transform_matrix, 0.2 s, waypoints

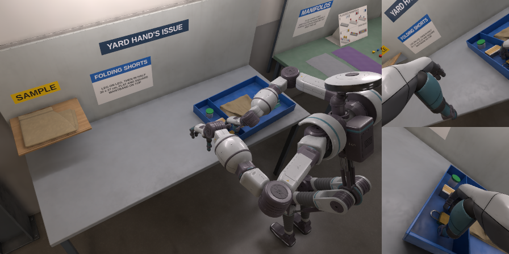R 587 280 855, 3 1 -100, 100 -3 3, 54, tips 21 21 153, 30 95 154, 6 94 155. L 512 601 1047, 1 0 -100, -100 -2 -1, 105, tips 21 5 153, 30 -121 155, 6 -120 155. Base. Camera -302 1318 2328, 54 -42 -73, -59 -80 2
right matrix: 0.026 0.999 0.027 0.587 1.000 -0.027 0.005 0.280 0.006 0.027 -1.000 0.855; gripper: 0.054; thumb: 0.021 0.021 0.153; index: 0.030 0.095 0.154; middle: 0.006 0.094 0.155
left matrix: 0.018 -1.000 0.007 0.512 -1.000 -0.018 -0.003 0.601 0.003 -0.007 -1.000 1.047; gripper: 0.105; thumb: 0.021 0.005 0.153; index: 0.030 -0.121 0.155; middle: 0.006 -0.120 0.155
base: 0.000 0.000 0.000

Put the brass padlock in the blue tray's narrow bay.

right matrix: 0.027 0.999 0.027 0.586 1.000 -0.027 0.004 0.279 0.005 0.027 -1.000 0.870; thumb: 0.022 0.020 0.153; index: 0.030 0.094 0.154; middle: 0.006 0.095 0.155
left thumb: 0.021 0.004 0.153; index: 0.030 -0.120 0.155
